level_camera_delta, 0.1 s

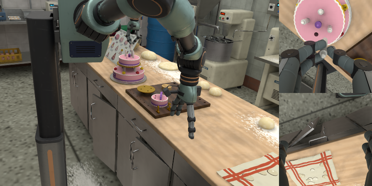R 177 460 787, 0 100 0, -24 0 97, 126, tips 0 -75 146, 12 74 147, -12 74 147. L -25 442 1825, -4 100 2, 94 5 -33, 0, tips 0 10 145, 12 -7 146, -12 -8 147. Base. Camera 727, 2 41 91, 100 -6 0

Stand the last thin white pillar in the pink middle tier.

R500500500500500500500 L500500500500500500500t500490496i500507497m500508496 B500496525
